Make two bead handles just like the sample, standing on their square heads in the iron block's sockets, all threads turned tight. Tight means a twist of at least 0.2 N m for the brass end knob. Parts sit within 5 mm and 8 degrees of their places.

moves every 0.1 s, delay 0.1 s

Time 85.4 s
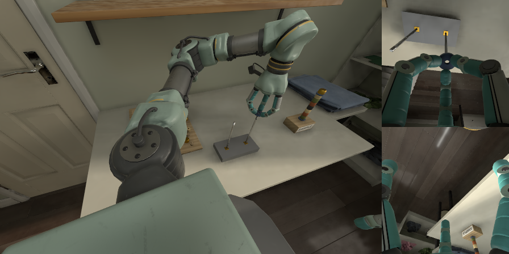C546 R601581261500600500462500593142t500418647i571541647m429541647e607515191 L561586350500600500556500583017t500518646i513493645m485492646e496547370 E567546

hold
hold
hold
hold
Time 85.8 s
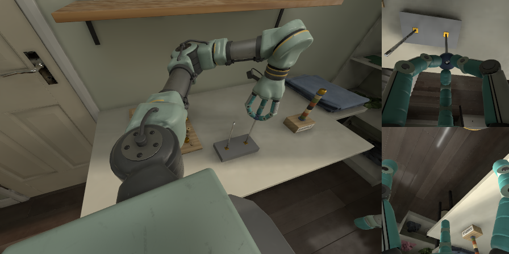C546 R601581261500600500462500593142t500418647i571541647m429541647e607515191 L561588350500600500556500583017t500518646i513493645m485492646e496548370 E567546

L500511498
L500526498
L500545499
L499556499
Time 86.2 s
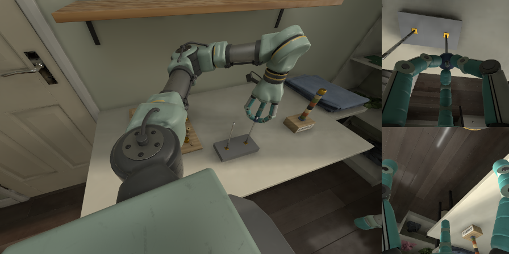C546 R601581261500600500462500593142t500418647i571541647m429541647e607515191 L561593350500600500556500583017t500518646i513493645m485492646e496550370 E567546

L499555499
L499547499500500500500
L499530498t500496498i495503497m506503497
L499516498t500504500i504498500m498498500
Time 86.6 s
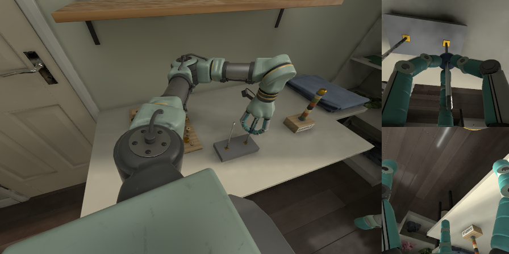C546 R601581261500600500462500593142t500418647i571541647m429541647e607515191 L561609350500600500556500583017t500518646i513493645m485492646e494558370 E567546

Lt500509501i510494501m492494501
Lt500510501i511493501m490494501
Li508495501m493496501
Li503498501
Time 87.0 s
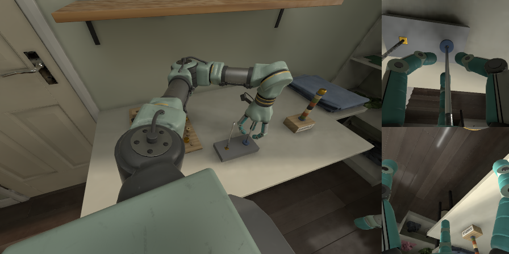C546 R601581261500600500462500593142t500418647i571541647m429541647e607515191 L561612350500600500556500583036t500526646i522487646m478487646e494560370 E567546

hold
L499496499
L499486499
L500471499
L500452499
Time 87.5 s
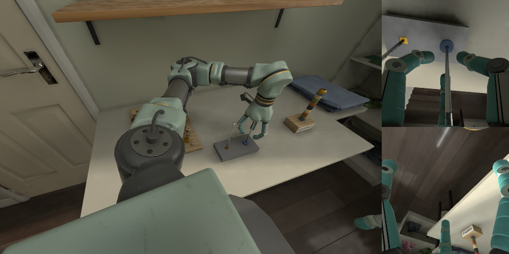C546 R601581261500600500462500593142t500418647i571541647m429541647e607515191 L561610350500600500556500583039t500528646i524486647m477487646e494559370 E567546

L499437499i499501500m501500500
L498430499t500497499i494503498m505503498
L494432499t500501500i499500500m501500500
L483446502t500500501m499499500
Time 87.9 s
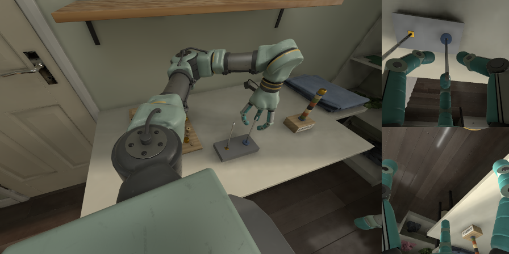C546 R601581261500600500462500593142t500418647i571541647m429541647e607515191 L561596350500600500556500583036t500527646i522487646m478487646e495552370 E567546

L470464505t500500501
L452482510
L437494513i501500500
L427502515
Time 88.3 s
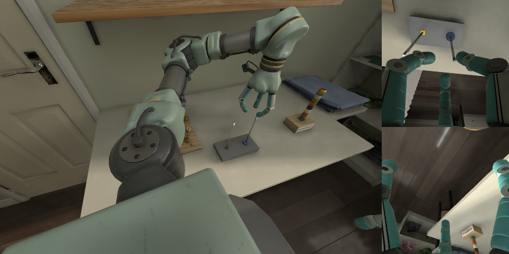C546 R601581261499600500462500593142t500418647i571541647m429541647e606515191 L554582352500600500556500583037t500527647i522487647m477486646e490545371 E567546

L423508515
L424516515
L426523515
L428530515
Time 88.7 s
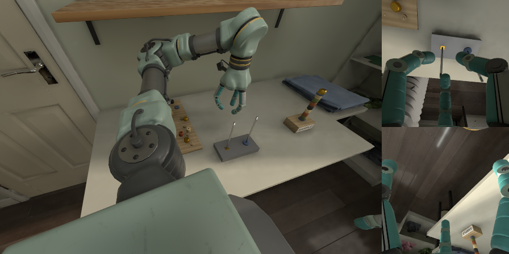C546 R601581261500600500462500593142t500418647i571541647m429541647e607515191 L532584356501600500556500583037t500527647i523487647m477486646e467548370 E567546

L429534514
L430537514
Re500501502 L430537514e429511462
L430537514e432511457
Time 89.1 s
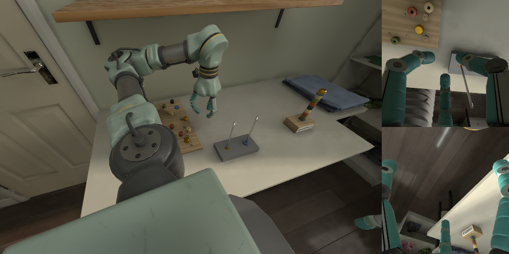C546 R602581261499600500462500593142t500418647i571541647m429541647e607515191 L511594361500600500556500583037t500527647i523487647m477486646e443552362 E567546

L430537514e439511455
L430537514e444508453
L430538514e449506452
L431537514e454507452
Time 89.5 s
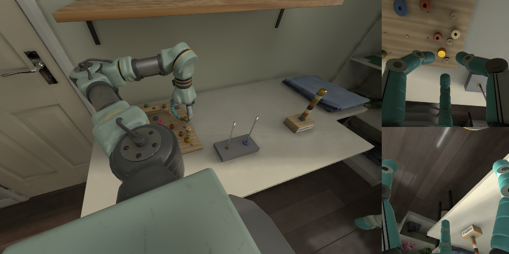C546 R602581261500600500462500593142t500418647i571541647m429541647e607515191 L488607367500600500556500583037t500527647i523487647m477486646e419556345 E567546

L433537513e461507455
L444533511e473508465
L457528508
L474518504
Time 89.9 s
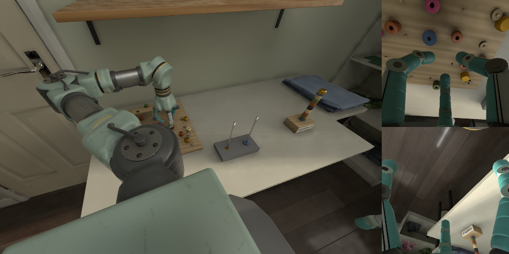C546 R602581261500600500462500593142t500418647i571541647m429541647e607515191 L471617371500600500556500583037t500527647i523487647m477486646e410557335 E567546

hold
hold
L498500499
hold
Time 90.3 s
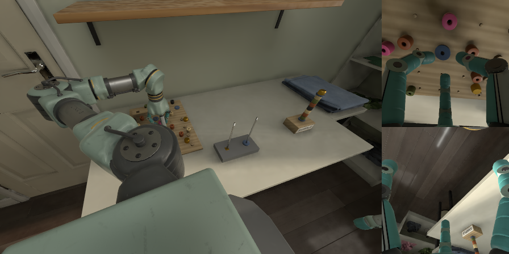C546 R602582261500600500462500593142t500418647i571541647m429541647e607516191 L464623372500600500556500583037t500527647i523487647m477486646e407559331 E567546

hold
L499500499500507500500
L499501499500515500500
L499503499500521500500
L499503498500524500500e502495503
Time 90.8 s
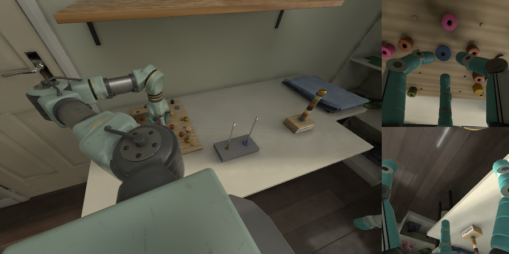C546 R602582261500600500462500593142t500418647i571541647m429541647e607516191 L464623372500600500560500580037t500527647i523487647m477486646e407559331 E567546

L499503498500525500500
L498503498500525500500
L498502499501525500500
L498502499501525500500
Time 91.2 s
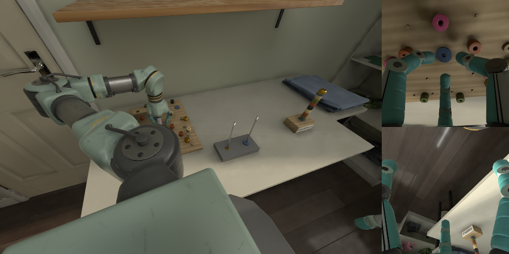C546 R602581261499600500462500593142t500418647i571541647m429541647e607515191 L464624372500600500578500562037t500527647i523487647m477486646e407556331 E567546

L499502498500525500500e500495501
L499503498500525500500
L499503498500525500500
L499503499500525500500
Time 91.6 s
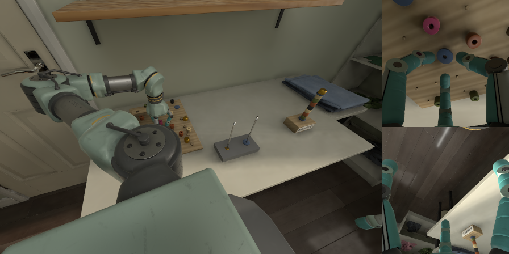C546 R602581261500600500462500593142t500418647i571541647m429541647e607515191 L463625372500600500592500540037t500527647i523487647m477486646e407554331 E567546

L499503499500524500500
L499505499500522499500
L499509499500516499500e501501502
L498512498e501505503
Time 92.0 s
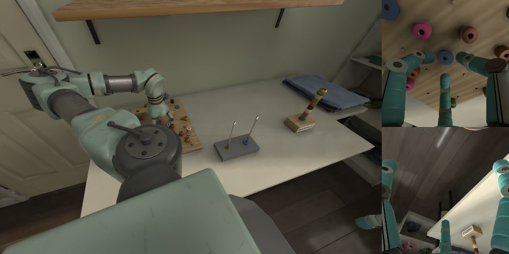C546 R602581261500600500462500593142t500418647i571541647m429541647e607515191 L463626372500600500599500516037t500527647i523487647m477486646e408552332 E567546

L496510498e500506499
L492506498e498504497
L489502499
L487500499
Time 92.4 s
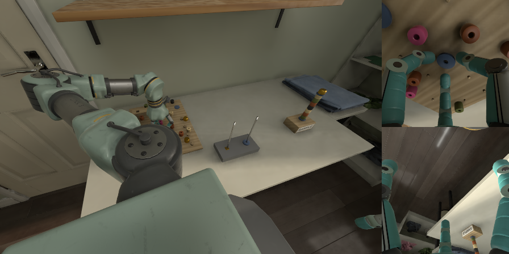C546 R602581261500600500462500593142t500418647i571541647m429541647e607515191 L462630371500600500600500508037t500527647i523487647m477486646e407553331 E567546

L487499498
L487498498
L490498498
hold
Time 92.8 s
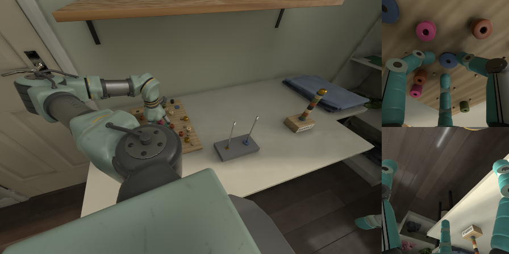C546 R602581261500600500462500593142t500418647i571541647m429541647e607515191 L458630371500600500600500508037t500527647i523487647m477486646e405552328 E567546

hold
hold
hold
L500494499
L500489499
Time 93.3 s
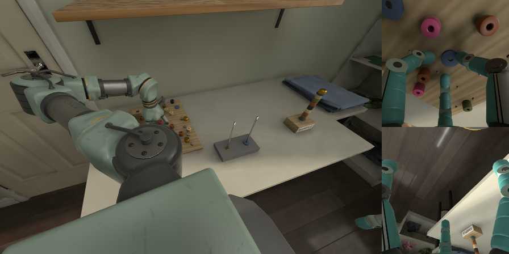C546 R602581261500600500462500593142t500418647i571541647m429541647e607515191 L457630371500600500600500508037t500527647i523487647m477486646e405552328 E567546

L500484499500499500500
L500482498500496500500
L500484499500490500500e499499499
L501488499500483500500e500503500
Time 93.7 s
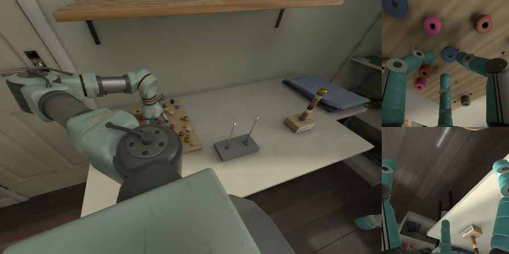C546 R602581261500600500462500593142t500418647i571541647m429541647e607515191 L457626371500600500600500510037t500527647i523487647m477486646e405550327 E567546

L501492500500478500500e499508500
L501494499500476500500
L501495499500475500500
L501495499500475500500t500501500i501499500m499500501
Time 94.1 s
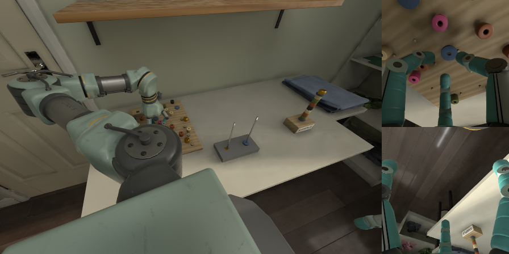C546 R602582261500600500462500593142t500418647i571541647m429541647e607516191 L458624371500600500594500534037t500527647i523487647m477486646e404553327 E567546

L502496499500475500500
L502496499500475500500m499500500
L503496499500476500500e502507503
L503495499500479500500e502507503
